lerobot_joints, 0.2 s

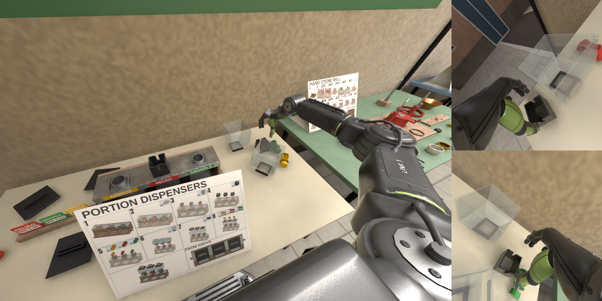R joints 75 61 -80 67 80 -48 7, 605 -455 138, 0 0 -100, 100 3 0, 70, tips 15 4 125, 24 89 126, 7 89 126, -10 40 66, -22 39 59. L joints 73 113 -101 105 47 -51 85, 238 672 97, -1 0 -100, -35 -94 0, 70, tips 15 -5 124, 24 -89 126, 7 -90 125, -10 -40 66, -21 -39 59. Torso joints 403. Base. Head -21 45. Camera 97 -29 614, 66 -26 -70, -37 -93 0
{"right_j1.pos": 75.4, "right_j2.pos": 60.6, "right_j3.pos": -79.6, "right_j4.pos": 67.4, "right_j5.pos": 80.4, "right_j6.pos": -48.3, "right_j7.pos": 6.6, "right_grip.pos": 72, "right_thumb_x.pos": 14.6, "right_thumb_y.pos": 4.4, "right_thumb_z.pos": 124.7, "right_index_x.pos": 23.5, "right_index_y.pos": 89.0, "right_index_z.pos": 125.6, "right_middle_x.pos": 6.6, "right_middle_y.pos": 88.9, "right_middle_z.pos": 125.7, "right_ring_x.pos": -9.9, "right_ring_y.pos": 40.0, "right_ring_z.pos": 65.8, "right_little_x.pos": -21.6, "right_little_y.pos": 39.4, "right_little_z.pos": 59.2, "left_j1.pos": 73.1, "left_j2.pos": 113.5, "left_j3.pos": -101.4, "left_j4.pos": 105.1, "left_j5.pos": 46.8, "left_j6.pos": -51.1, "left_j7.pos": 85.0, "left_grip.pos": 73, "left_thumb_x.pos": 14.7, "left_thumb_y.pos": -4.6, "left_thumb_z.pos": 124.4, "left_index_x.pos": 23.9, "left_index_y.pos": -89.4, "left_index_z.pos": 125.5, "left_middle_x.pos": 6.5, "left_middle_y.pos": -89.7, "left_middle_z.pos": 125.4, "left_ring_x.pos": -10.1, "left_ring_y.pos": -40.2, "left_ring_z.pos": 66.1, "left_little_x.pos": -21.1, "left_little_y.pos": -39.2, "left_little_z.pos": 59.4, "t1.pos": 402.7, "forward.pos": 0.0, "left.pos": 0.0, "turn_left.pos": 0.0, "pan.pos": -21.5, "tilt.pos": 44.8}

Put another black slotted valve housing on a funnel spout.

{"right_j1.pos": 72.6, "right_j2.pos": 59.6, "right_j3.pos": -81.2, "right_j4.pos": 66.0, "right_j5.pos": 80.3, "right_j6.pos": -43.8, "right_j7.pos": 6.9, "right_grip.pos": 73, "right_thumb_x.pos": 14.6, "right_thumb_y.pos": 4.1, "right_thumb_z.pos": 124.6, "right_index_x.pos": 23.6, "right_index_y.pos": 89.2, "right_index_z.pos": 125.6, "right_middle_x.pos": 6.6, "right_middle_y.pos": 89.1, "right_middle_z.pos": 125.8, "right_ring_x.pos": -10.0, "right_ring_y.pos": 40.0, "right_ring_z.pos": 65.7, "right_little_x.pos": -21.4, "right_little_y.pos": 39.3, "right_little_z.pos": 58.6, "left_j1.pos": 73.2, "left_j2.pos": 113.2, "left_j3.pos": -101.9, "left_j4.pos": 104.9, "left_j5.pos": 46.5, "left_j6.pos": -50.8, "left_j7.pos": 85.5, "left_grip.pos": 73, "left_thumb_x.pos": 14.8, "left_thumb_y.pos": -4.5, "left_thumb_z.pos": 124.4, "left_index_x.pos": 23.9, "left_index_y.pos": -89.8, "left_index_z.pos": 125.4, "left_middle_x.pos": 6.8, "left_middle_y.pos": -89.9, "left_middle_z.pos": 125.4, "left_ring_x.pos": -10.2, "left_ring_y.pos": -40.3, "left_ring_z.pos": 65.5, "left_little_x.pos": -21.6, "left_little_y.pos": -39.2, "left_little_z.pos": 59.4, "t1.pos": 405.3, "forward.pos": 0.0, "left.pos": 0.1, "turn_left.pos": 0.0, "pan.pos": -21.5, "tilt.pos": 44.8}
